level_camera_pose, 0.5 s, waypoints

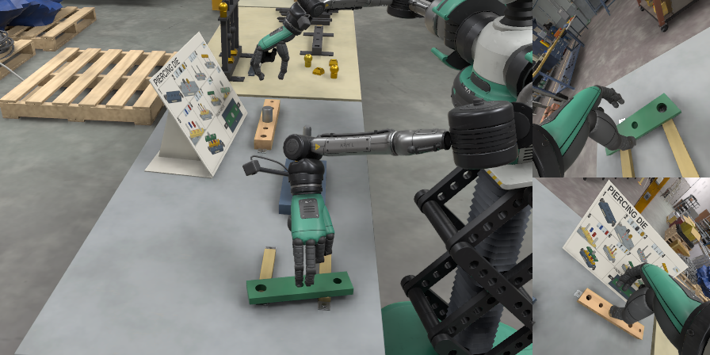R 16 572 1529, 1 100 -1, -100 1 4, 38, tips 15 20 125, 24 73 125, 6 73 125, -10 41 66, -22 39 60. L 68 700 856, 0 100 0, -10 0 100, 69, tips 15 -5 125, 24 -89 125, 7 -89 126, -10 -40 66, -22 -39 59. Base. Camera 782, 0 51 86, 100 0 0
R504643632501600499400501504038t500500500i500500500m500500500r500500500l500500500 L517675464500600500490500600069t500500500i500500500m500500500r500500500l500500500 B500500500

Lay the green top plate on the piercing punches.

R504643632501600500400501504039i500501500 L516681466500600500486500599069l501500499
